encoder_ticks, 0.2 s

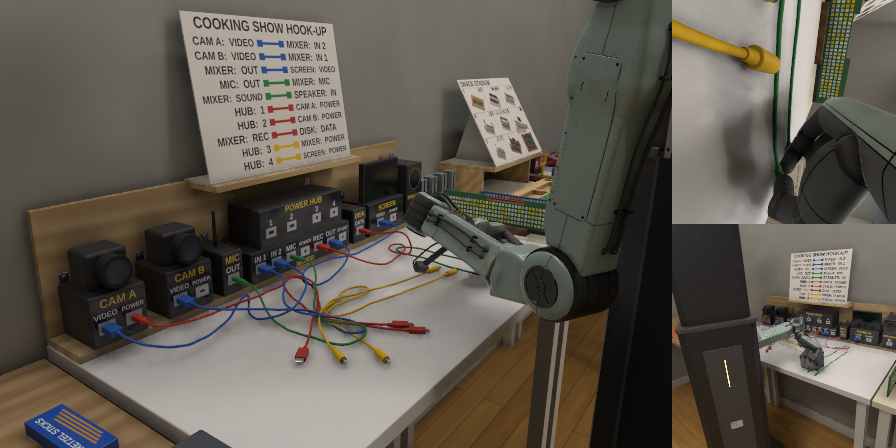R joints 85 1 97 -64 -98 18, -102 -360 10, -60 55 -58, -68 -73 1, 0, tips 22 43 129, 25 65 131, 8 54 75, -14 52 67. Torso joints 655. Base. Camera 624 500 426, -33 -90 -27, -94 35 -1
3019,2064,3154,1323,931,2255,0,22,43,129,25,65,131,8,54,75,-14,52,67,655,0,0,2048

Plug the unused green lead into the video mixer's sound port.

3019,2064,3149,1325,935,2260,0,24,54,123,27,55,125,8,54,76,-14,53,67,655,0,0,2048
